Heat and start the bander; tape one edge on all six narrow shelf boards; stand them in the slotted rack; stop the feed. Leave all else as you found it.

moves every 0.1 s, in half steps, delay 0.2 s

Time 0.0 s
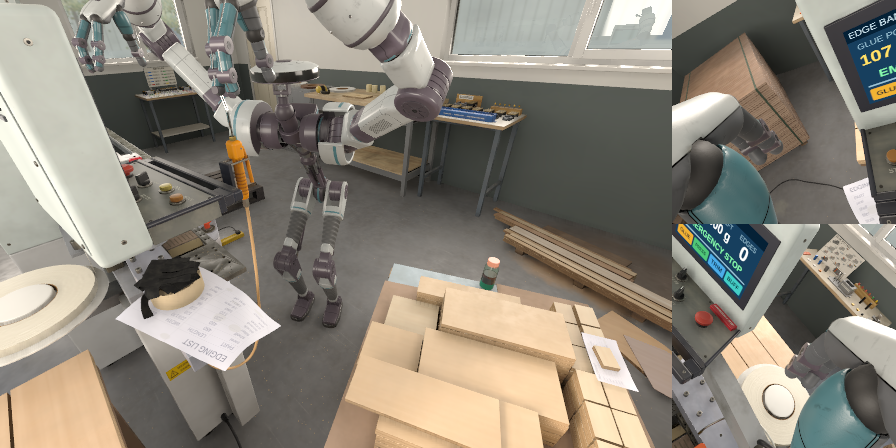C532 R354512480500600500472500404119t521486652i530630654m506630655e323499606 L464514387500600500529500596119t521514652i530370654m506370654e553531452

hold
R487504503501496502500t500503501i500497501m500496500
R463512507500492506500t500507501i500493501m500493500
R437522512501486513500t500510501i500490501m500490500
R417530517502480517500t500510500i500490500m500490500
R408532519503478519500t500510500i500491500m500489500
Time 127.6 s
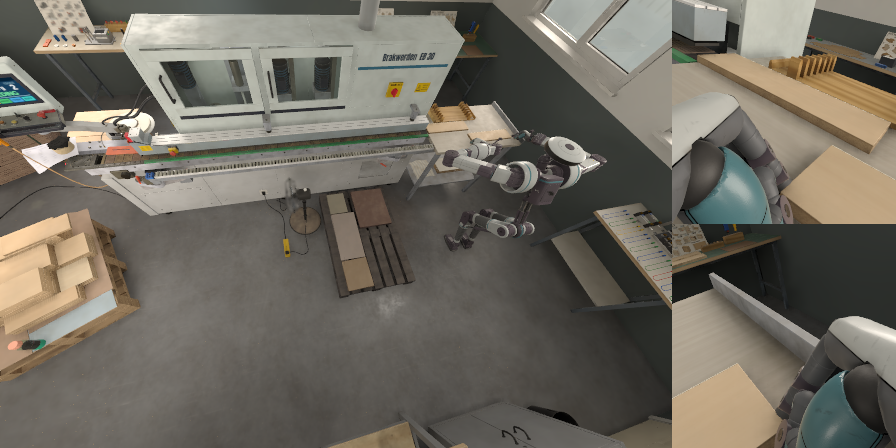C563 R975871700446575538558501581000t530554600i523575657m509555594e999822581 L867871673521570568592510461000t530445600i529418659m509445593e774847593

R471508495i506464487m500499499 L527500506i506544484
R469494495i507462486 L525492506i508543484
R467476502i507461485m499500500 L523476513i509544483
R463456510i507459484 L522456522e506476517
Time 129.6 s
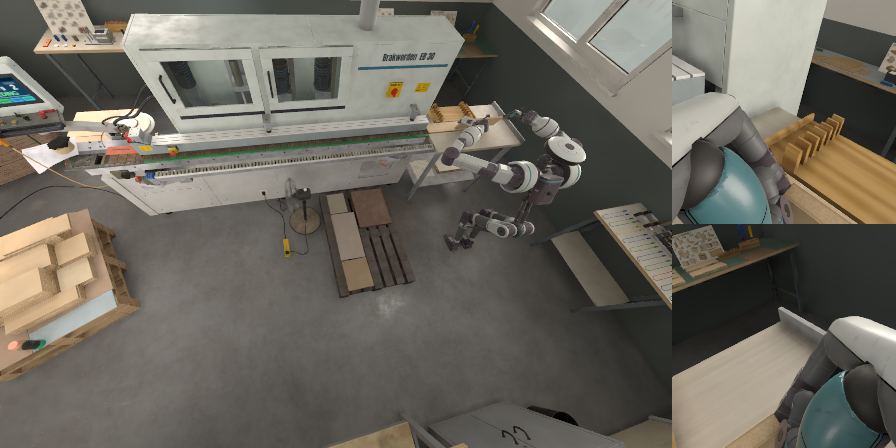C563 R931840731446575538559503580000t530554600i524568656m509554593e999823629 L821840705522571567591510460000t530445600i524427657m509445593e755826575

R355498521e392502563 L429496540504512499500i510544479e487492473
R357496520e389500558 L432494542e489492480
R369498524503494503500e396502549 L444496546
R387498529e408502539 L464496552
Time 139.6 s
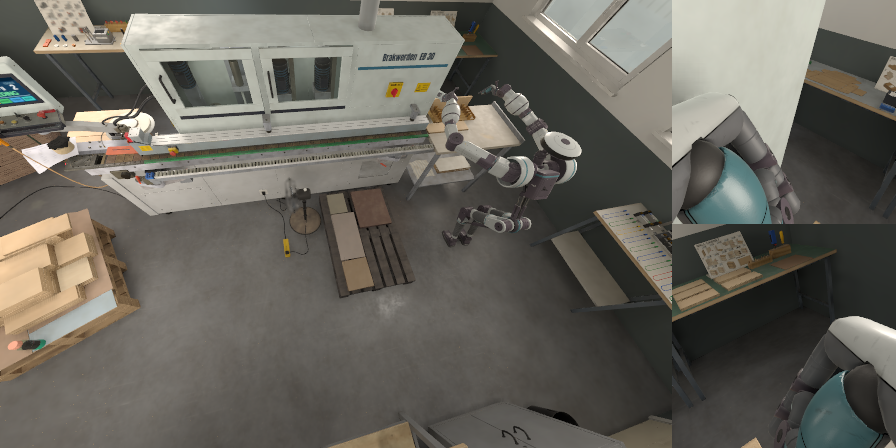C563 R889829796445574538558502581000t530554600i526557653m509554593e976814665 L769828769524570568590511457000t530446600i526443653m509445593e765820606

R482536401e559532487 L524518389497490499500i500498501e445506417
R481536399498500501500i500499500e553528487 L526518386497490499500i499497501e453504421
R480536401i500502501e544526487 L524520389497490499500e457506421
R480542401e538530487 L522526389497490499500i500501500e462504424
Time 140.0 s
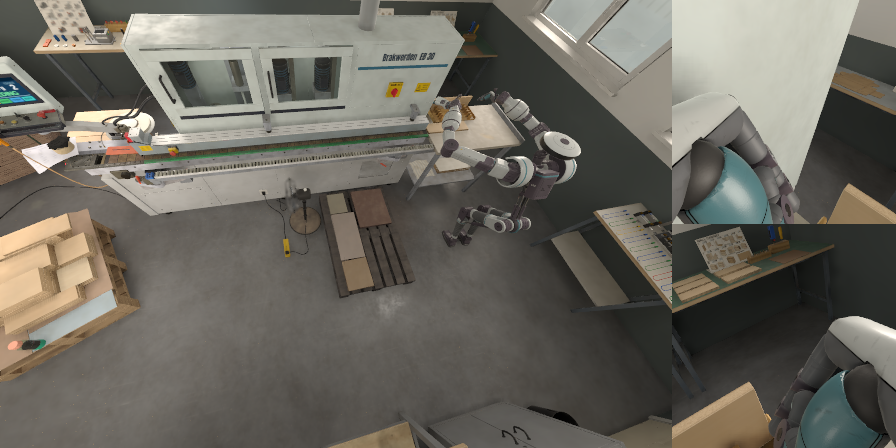C563 R886837778445574538559502581000t530554600i526558653m509554593e989821663 L772832748519569569593510464000t530445600i526441653m509445593e754822589

R481540403i500501500e534528487 L521524392497490499500i500500501e465500425
R480538401i500501500e528526489 L515524392497490499500e469498424
R482538401e522526491 L502528390497492499500e470498417
R480536401497500499500i500498500e518526490 L481532397498494501500e470494409
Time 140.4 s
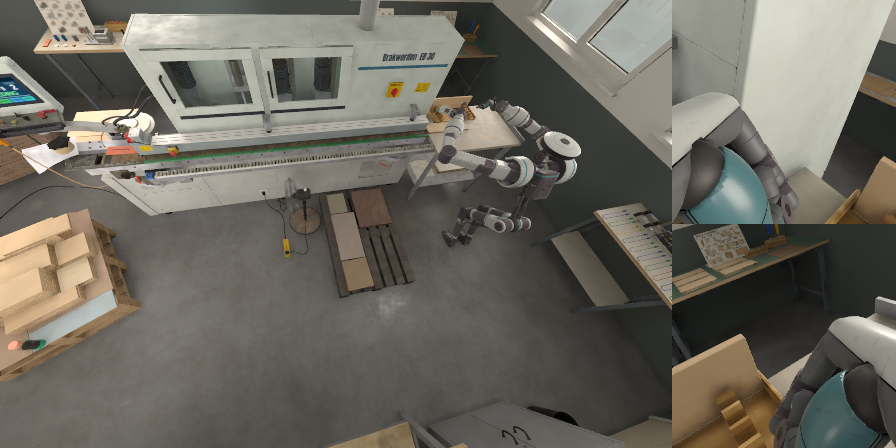C563 R882845755445574538559502581000t530554600i526559653m509554593e996827660 L777837722513569571596510473000t530445600i526440654m509445593e746822574

R480538401e512526492 L456540405498496501500e471488400
R479538404i500499500e508524493 L438544415497498499500
R480538408i500501501e508524493 L429546420
R482532420498500501500e503520495 L426544434
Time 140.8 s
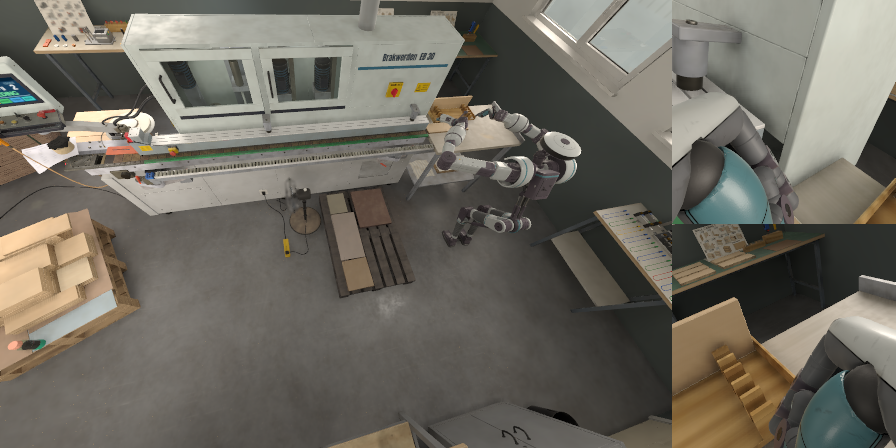C563 R878851737445574539559502581000t530554600i526558653m509554593e999832658 L771843704510569571597511476000t530446600i526440654m509445593e740820554

R488524437 L425548453
R491518461 L431548476
R495510485 L445542499
L465530509
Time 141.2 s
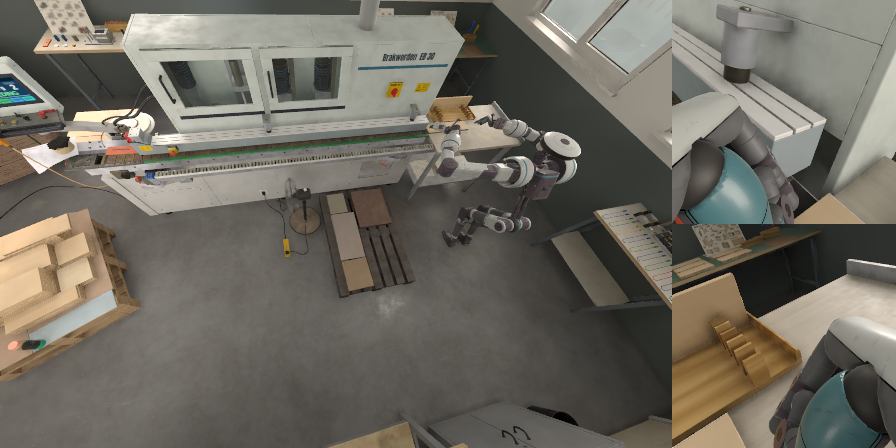C563 R875857721445574539559503580000t530554600i526560654m509554593e999836657 L756852692511570571597510476000t530446600i526440654m509445593e738817538

hold
R500500500 L498502501
hold
hold
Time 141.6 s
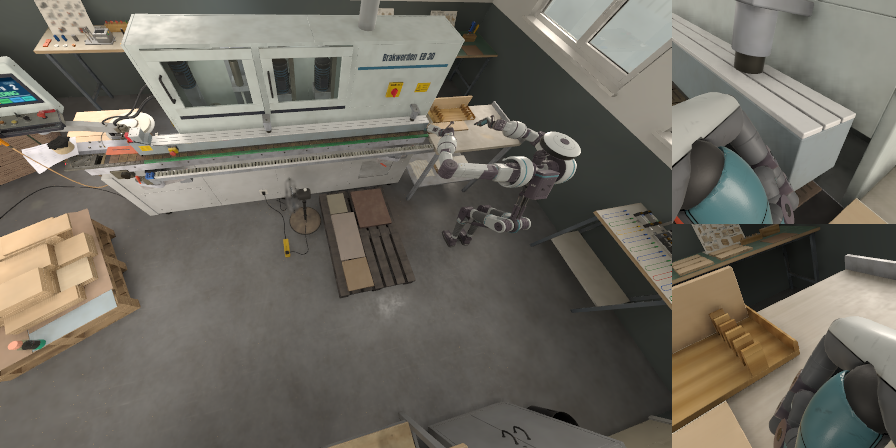C563 R875858721445574538559503580000t530554600i526560654m509554593e999836657 L750858693511570571597509476000t530446600i526440654m509445593e738818537

hold
hold
L501500502
hold
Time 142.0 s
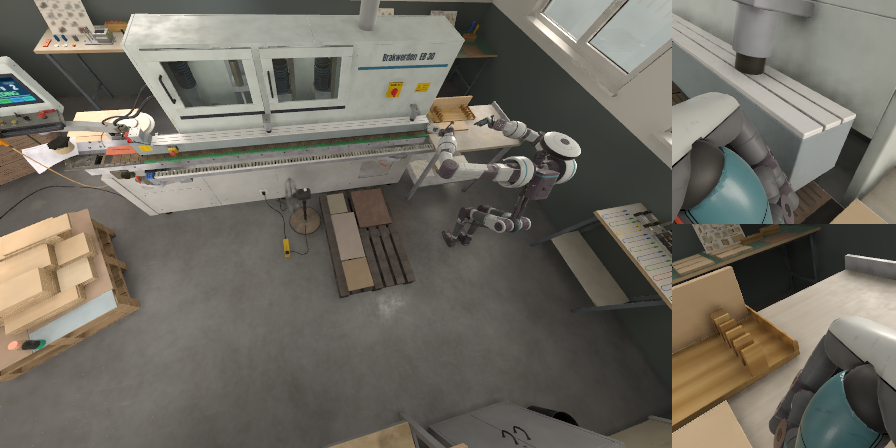C563 R875858720445574538559503581000t530554600i526560654m509554593e999836657 L750857693511570571597509476000t530446600i526440654m509445593e738818537

hold
R500502500
hold
R498504501 L501504502
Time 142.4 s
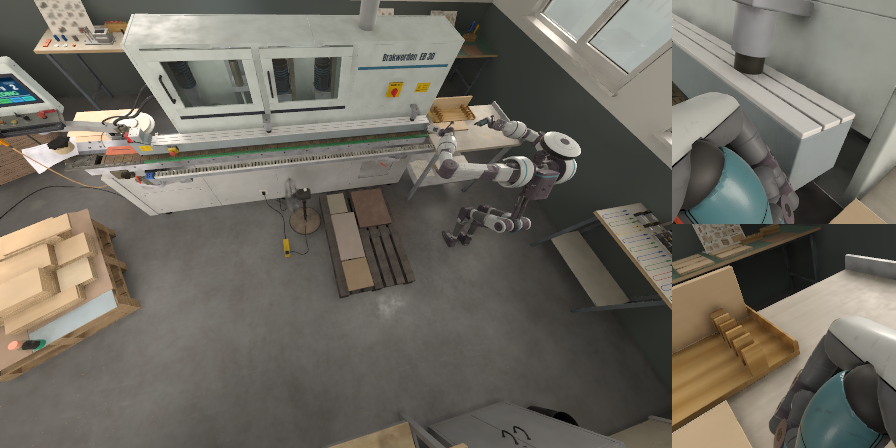C563 R875858720445574538559503581000t530554600i526560654m509554593e999836657 L750857693511570571597510476000t530446600i526440654m509445593e738818538

R490514508 L505516515
R479532513502500499500 L508532529500498500500
R479548513e481520500 L508548529
R486556509e491522497 L504556518
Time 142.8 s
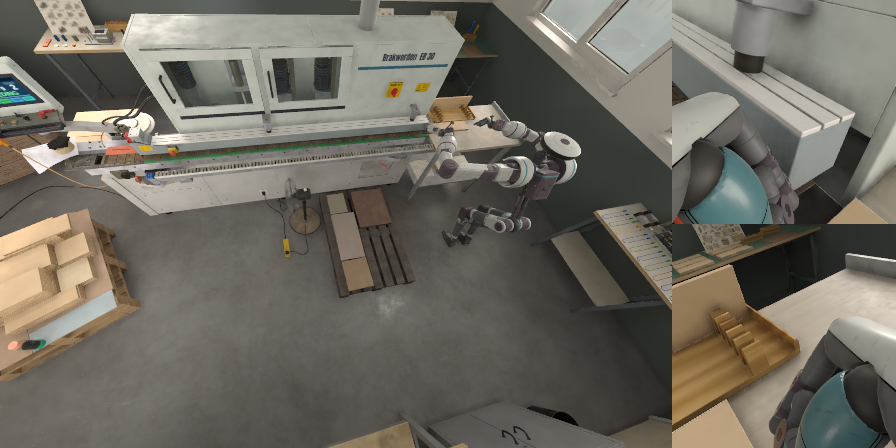C563 R874860721445574538559503581000t530554600i526560654m509554593e998838658 L751859695511570571597510476000t530446600i526440654m509445593e739820541

R494548502e496522495 L504550507500500500500
R499542498e498522494 L502540499
R495522497 L504522501
R489510497 L511512501
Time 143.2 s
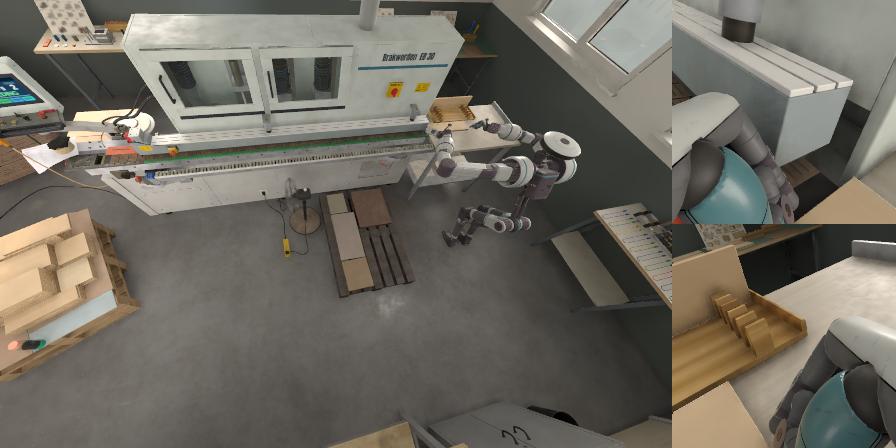C563 R871870723445574538559502581000t530554600i526560654m509554593e996843657 L752870699510570571597509476000t530446600i526440654m509445593e739823544

R480502496 L516512503
R475502496 L520512502i499497501
R474502492 L522512501
R471504489i500497499 L526512502
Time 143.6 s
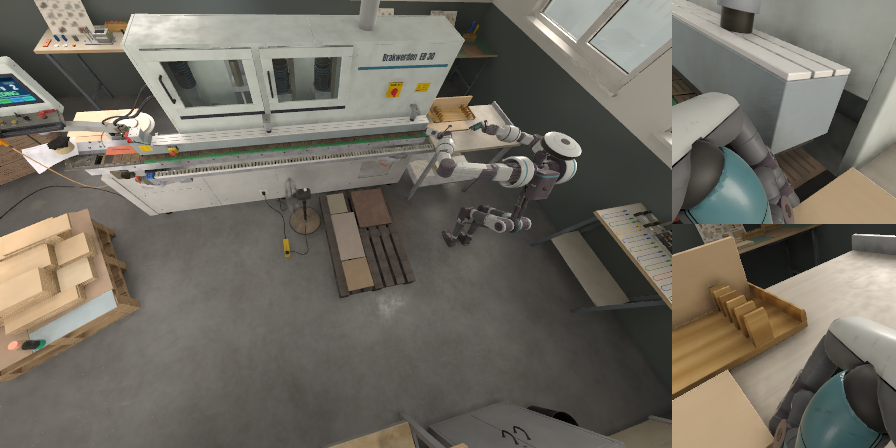C563 R869872722445574539559502580000t530554600i526561654m509554593e994844657 L754870699510570571597510477000t530446600i526441653m509445593e739824545

R468506487i500494498e477498508 L528514503
R467508488i501493498 L529514505i500504499
R465508489i502488497 L529516505i501509498
R465510489i502485496 L527516506i502514497
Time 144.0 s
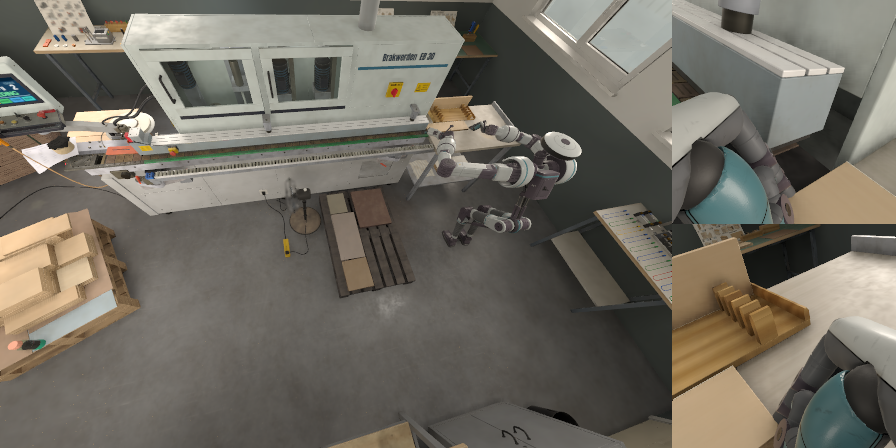C563 R867871720446574540561502580000t530554600i524570656m509554593e991843658 L757870698509569571597510478000t530445600i524427657m509445593e740825546

Ri503480494 L525516506i503520495
Ri504476493 L521516508i504524494
Ri504474492 Li504527494
Ri505472491 Li504528493
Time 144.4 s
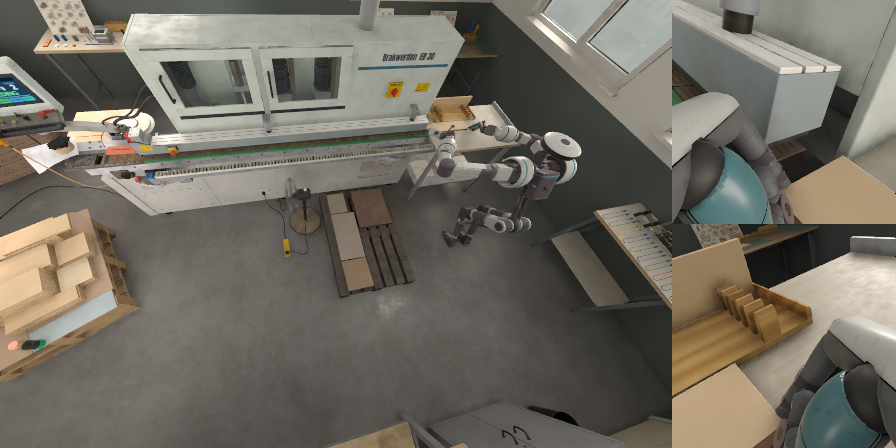C563 R865871720446574541561501579000t530554600i523576657m509554593e989844658 L759870697508570571597511479000t530445600i523419658m509445593e740825547

R474512492i505470490 Li505530492
Ri505469490 Li505532491
R476506491i506467489 L524510509i506534490
R478496490i506466488 L526498508i506536489e501494508
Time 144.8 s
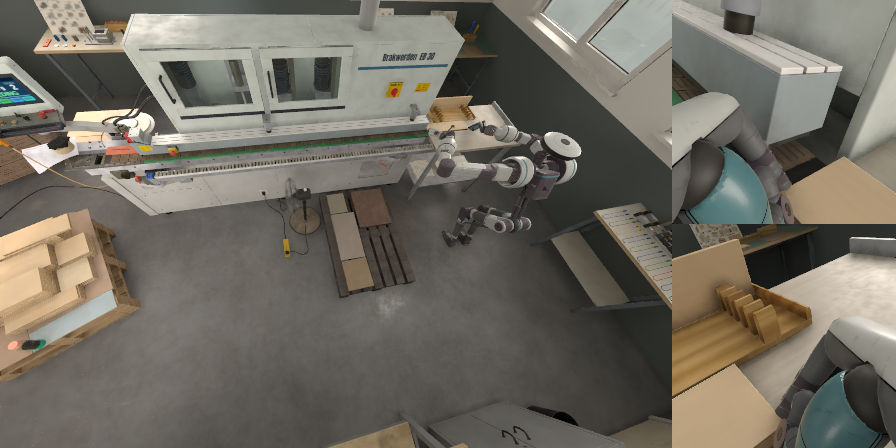C563 R865871720447574541562501579000t530554600i523575657m509554593e989844658 L758870697507570571597511479000t530445600i523421658m509445593e740825547

R484480490498492501500i506467488 L534480508499506496500i504538487e501492510
R495462491i506466487 L547458510i502542485e501490515
R509448495i506466486 L563446513
R518438498i506467486e528466501 L575436517i508543484
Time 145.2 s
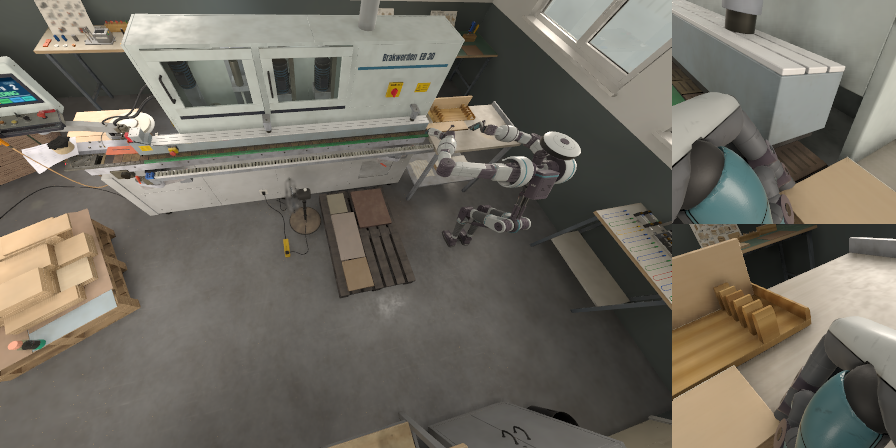C563 R867869720447575540561501579000t530554600i524570656m509554593e991842658 L758868697507570571597510480000t530445600i525422658m509445593e739823547

R527426504 L586428524i508542484
R533424510i506468486 L594424530i508543483
R537424515e542464494 L600424534
R539422523i507467485e540460493 L602422542
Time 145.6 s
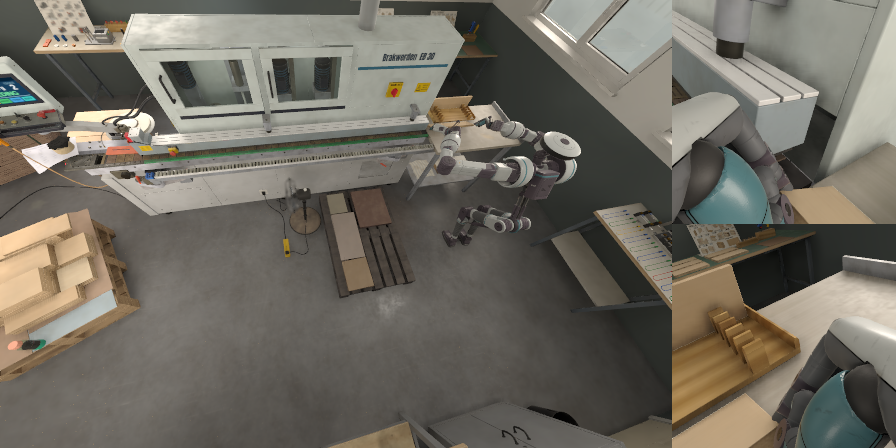C563 R876856722447575540561501579000t530554600i525567656m509554593e999834657 L767855700507571570597510480000t530445600i523424657m509445593e741822554

R537432536i507466484e537464492 L599434551501506497500i509543483
R528454558499490504500i507465484e525476494 L592452569i509543482
R513478571i507465483e508488499 L579476581502506499500
R494492571501490502500e489494506 L559492582502506499500
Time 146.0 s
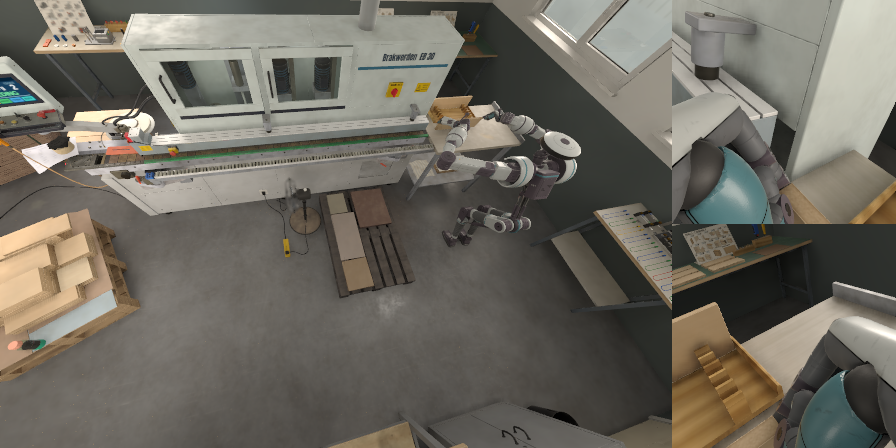C563 R891841732447575539561502579000t530555600i525566656m509554593e999827655 L782840709507571570598510481000t530445600i523425657m509445593e745823569

R474498561i507464483e474498511 L542498575i509544481
R462498551e465502514 L528498566
R458500544e461504515 L523500562
R456502538i507464482e459502516 L523500558
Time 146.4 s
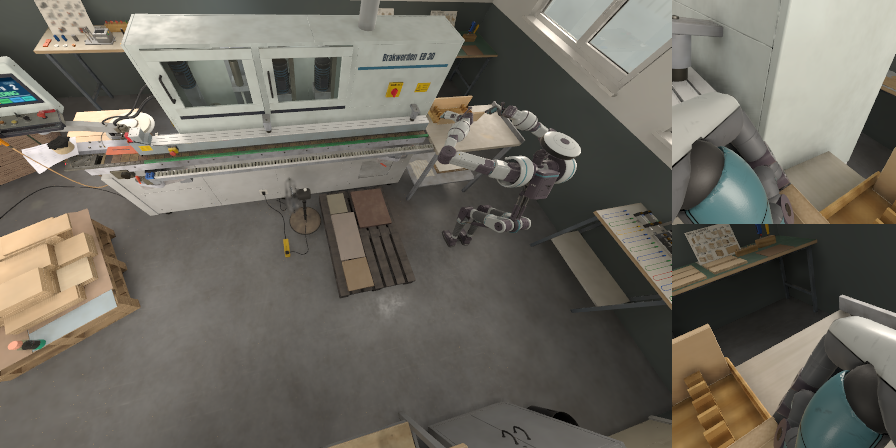C563 R894841746446575538560502580000t530555600i525566655m509554593e999826656 L785840722506571570598510482000t530445600i523425657m509445593e750825583

R456502527i507464482e465500514 L528498546
R461500509 L532498527
hold
Ri507467482 Li509544480
